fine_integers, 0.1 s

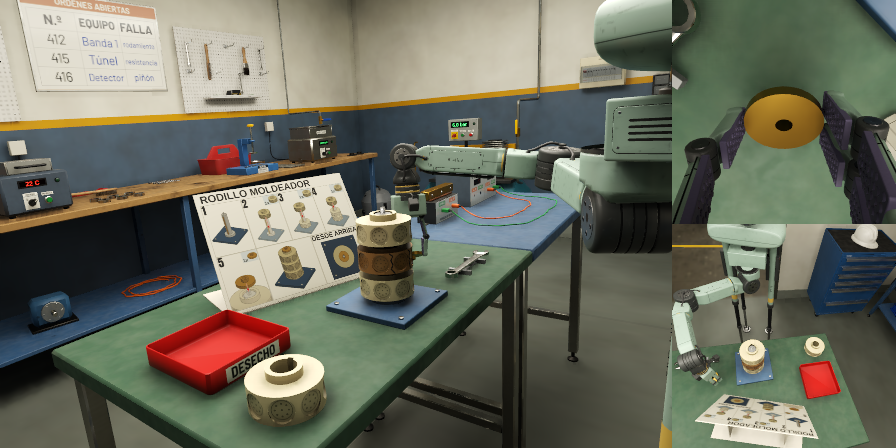R 770 -117 861, -9 7 -99, 61 79 0, 56. Base. Camera -29 759 1213, 77 -60 -22, -63 -77 -8
76993,-11666,86146,-9751,-28716,-598,5640,0,0,0

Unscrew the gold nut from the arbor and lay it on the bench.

77274,-12521,86368,-10866,-27019,-1346,4676,-1,15,1
